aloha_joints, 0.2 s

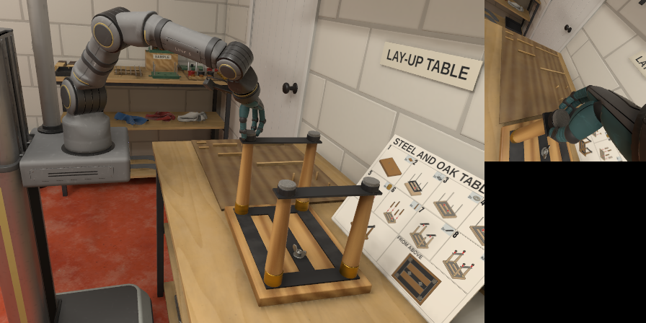R joints 62 35 25 69 23 72 -85, 471 -275 261, -1 -1 -100, 80 60 -1, 35, tips 13 15 105, 20 62 106, 5 62 105. Torso joints 583. Base. Camera 167 -1115 571, 30 87 -40, 95 -29 9
[1.077, 0.616, 0.434, 1.206, 0.393, 1.251, -1.488, 0.43, 0.013, 0.015, 0.105, 0.020, 0.062, 0.106, 0.005, 0.062, 0.105, 0.583, 0.000, 0.000, 0.000]

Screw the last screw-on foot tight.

[1.036, 0.786, 0.465, 0.949, 0.320, 1.513, -1.671, 0.39, 0.013, 0.014, 0.105, 0.020, 0.058, 0.106, 0.005, 0.058, 0.105, 0.583, 0.000, 0.000, 0.000]
